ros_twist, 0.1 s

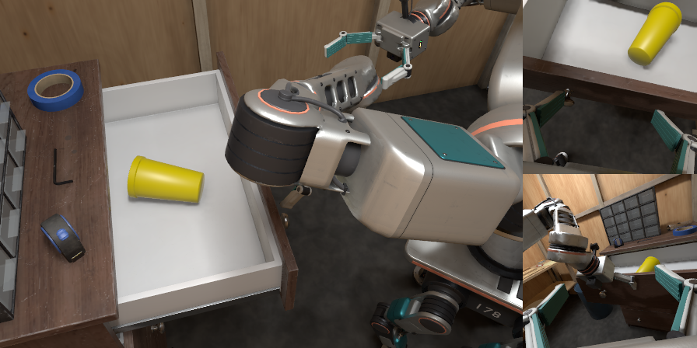R 474 51 255, 34 94 -7, 93 -34 -9, 144. L 533 265 95, 39 38 -84, 71 -71 1, 144. Camera 244 809 860, 32 -54 -78, -86 -50 0

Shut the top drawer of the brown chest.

right_twist: {linear: {x: 0.000, y: 0.000, z: 0.000}, angular: {x: 0.00, y: 0.00, z: 0.00}}
right_gripper: {position: 0.144}
left_twist: {linear: {x: 0.027, y: 0.040, z: 0.000}, angular: {x: 0.00, y: 0.00, z: 0.00}}
left_gripper: {position: 0.144}
